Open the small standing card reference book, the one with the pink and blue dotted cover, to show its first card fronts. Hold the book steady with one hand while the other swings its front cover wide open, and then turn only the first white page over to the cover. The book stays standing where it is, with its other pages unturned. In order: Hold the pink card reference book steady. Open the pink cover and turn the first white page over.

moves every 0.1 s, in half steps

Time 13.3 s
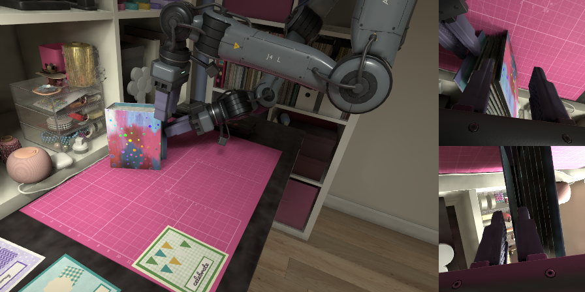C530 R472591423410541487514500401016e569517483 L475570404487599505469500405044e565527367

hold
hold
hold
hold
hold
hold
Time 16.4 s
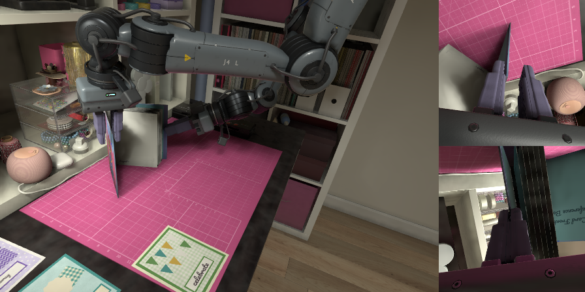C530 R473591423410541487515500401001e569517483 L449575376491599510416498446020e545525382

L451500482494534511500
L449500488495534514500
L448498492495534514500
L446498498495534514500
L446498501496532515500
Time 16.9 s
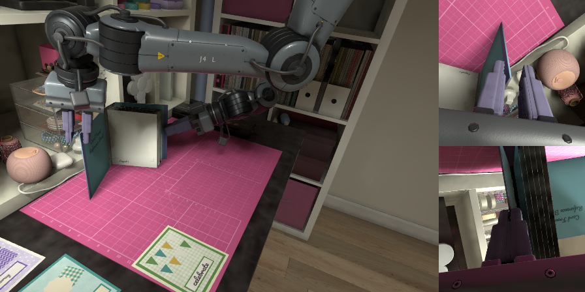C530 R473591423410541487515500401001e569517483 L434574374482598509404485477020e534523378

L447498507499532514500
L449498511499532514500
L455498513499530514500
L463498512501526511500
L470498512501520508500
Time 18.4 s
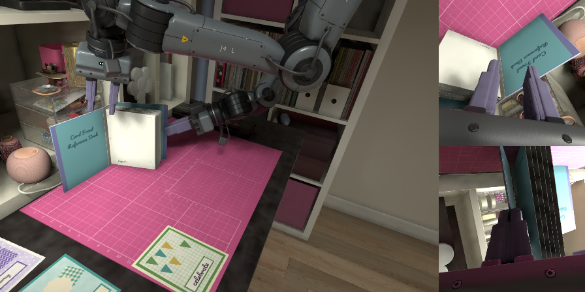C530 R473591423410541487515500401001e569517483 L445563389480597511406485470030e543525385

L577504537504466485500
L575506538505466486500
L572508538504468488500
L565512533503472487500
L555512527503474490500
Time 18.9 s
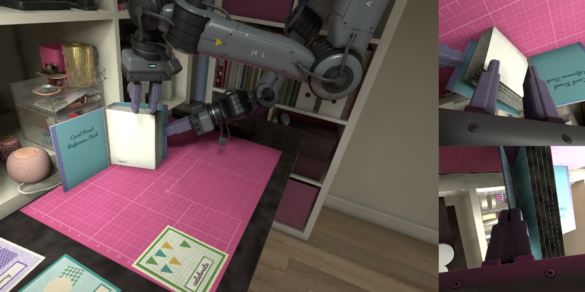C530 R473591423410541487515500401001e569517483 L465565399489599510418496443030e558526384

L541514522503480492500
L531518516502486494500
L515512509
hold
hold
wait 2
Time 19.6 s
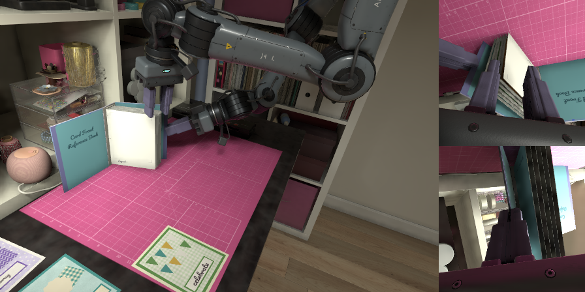C530 R473591423410541487515500401001e569517483 L470568401491599510423500436030e564527382

L499512502500498500500
L498524503
L498528503500498500500
L495528504500496500500
L495524504
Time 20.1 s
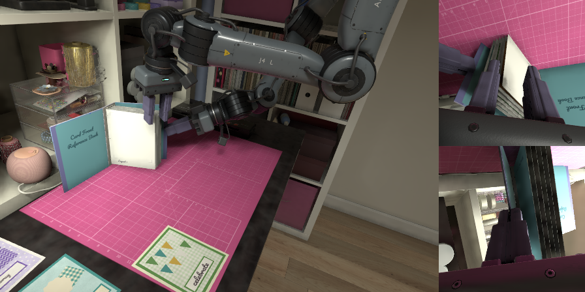C530 R473591423410541487515500401001e569517483 L470574402491599510425500434030e563527381

L493516502
L493508502
L492502501
L493500499
L494500498
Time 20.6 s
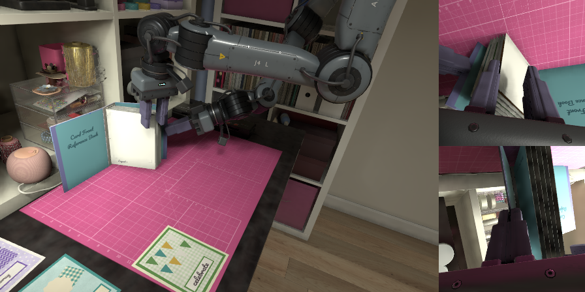C530 R473591423410541487515500401001e569517483 L468576403491599510425500434030e561527381

L496500495
L497500488
L495500474
L494500465
L497500478
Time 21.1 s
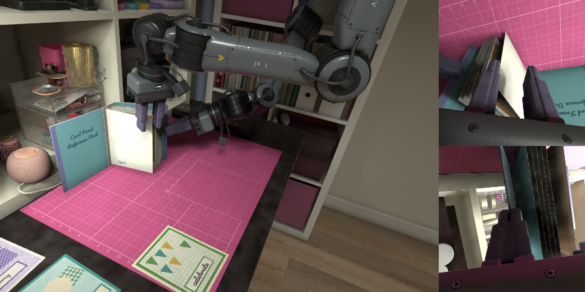C530 R473591423410541487515500401001e569517483 L466576397491599510425500434030e561527382

L498500499
L491500515
L481500521
L482500504
L487500477500502500500
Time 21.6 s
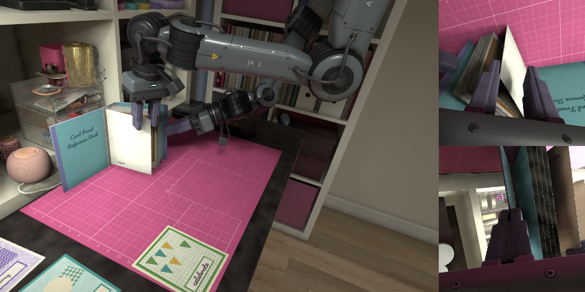C530 R473591423410541487515500401001e569517483 L463576399491599510425500434030e558527382

L483500456500504500500
L476500446500508500479
L467498444500512500500
L459500448500518500500
L453500456500526500500
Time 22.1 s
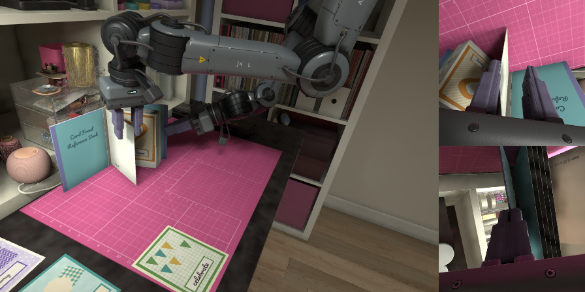C530 R473591423410541487515500401001e569517483 L455576385492599511418500442022e550526384

L453500466500532500500
L460498476498534503500
L467498484495534509500
L466500489496534512500
L459500491497534510500
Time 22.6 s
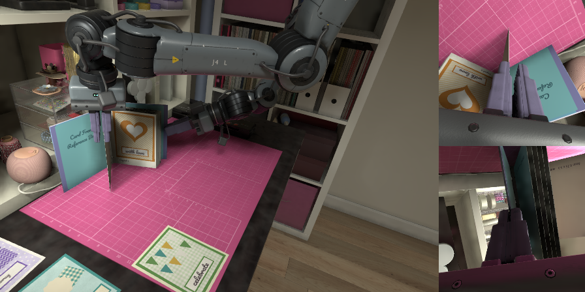C530 R473591423410541487515500401001e569517483 L444576379491599512404495471009e538524382

L458498492499534512500
L458498495499534512500
L460500499499534512500
L458498502500534513500
L461500505501532511500
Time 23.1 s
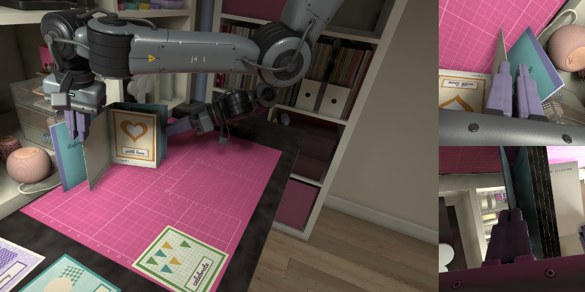C530 R473591423410541487515500401001e569517483 L433576378485598515401484504009e529521378

L465500506501528508500e473490499
L474500505501522508500e480492500
L482494506502516507500
L493474502500508503500
L503452500
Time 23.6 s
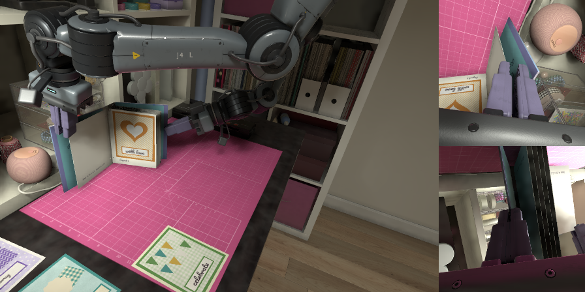C530 R473591423410541487514500401001e569517483 L426573380482596519405478522009e524519379

L525444487501494496500
L550450475503486490540
L567466469504480482540
L574482464503476480540
L574492464503474480540
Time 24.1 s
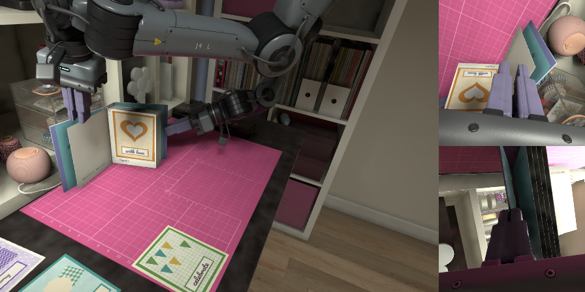C530 R473591423410541487514500401001e569517483 L440562373489598519401487508011e528520389

L569500467505474481540
L555502475504480482534
L540502481503486487500
L520502490
L507502498500498497500
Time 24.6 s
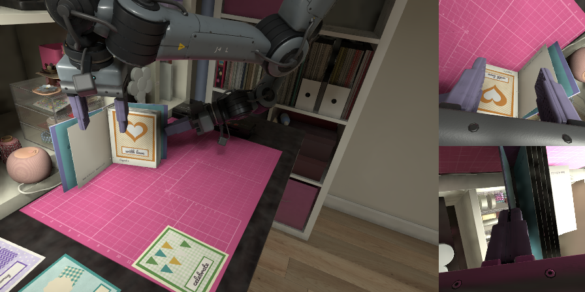C530 R473591423410541487514500401001e569517483 L453562367498598521400499492060e532520393

hold
hold
R500500500500500500517
hold
hold
hold
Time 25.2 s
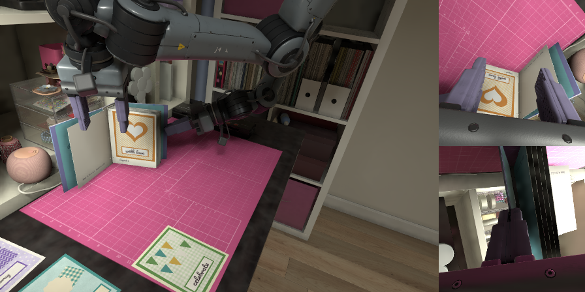C530 R473591423410541487515500401008e569517483 L453562367498598521400500492060e532520393

hold
hold
R504500501500500500512
R525498504
R549494508e512508543
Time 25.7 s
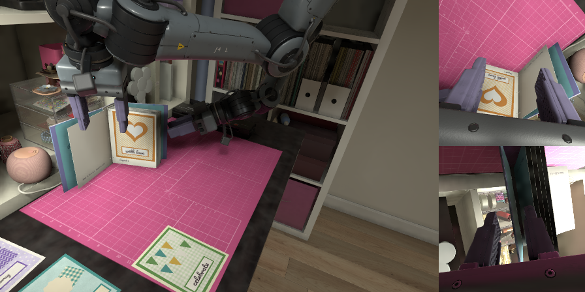C530 R476590424410541487514500401030e570517485 L453562367498598521400500492060e532520393

R571482512
R580470514
R573464511
R555464507500500500500
R529478505
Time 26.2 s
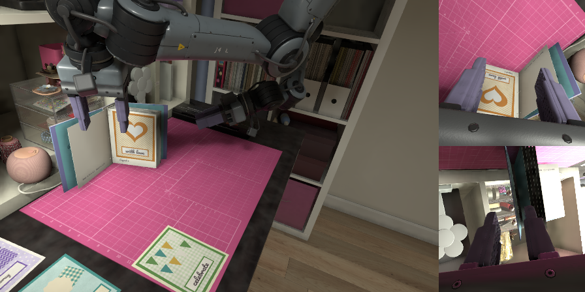C530 R495582427410542487515500401030e577519500 L453562367498598521400500492060e532520393

hold
hold
hold
hold
hold
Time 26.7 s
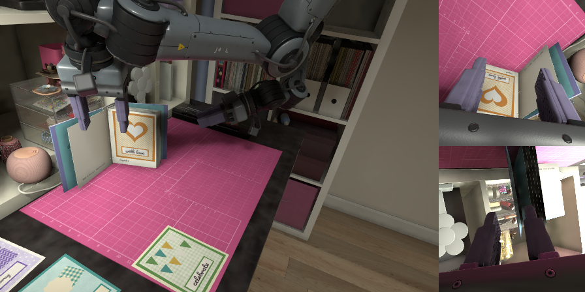C530 R495582427410541487515500401030e577519501 L453562367498598521400500492060e532520393

hold
hold
hold
hold
hold
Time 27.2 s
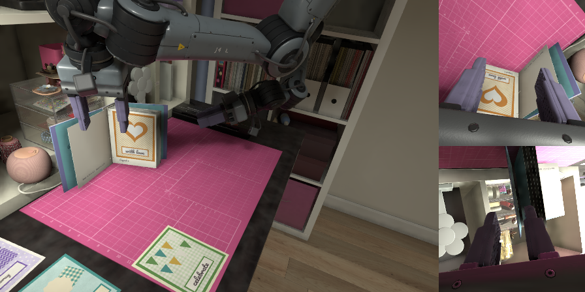C530 R495582427410541487515500401030e577519501 L453562367498598521400500492060e532520393

done
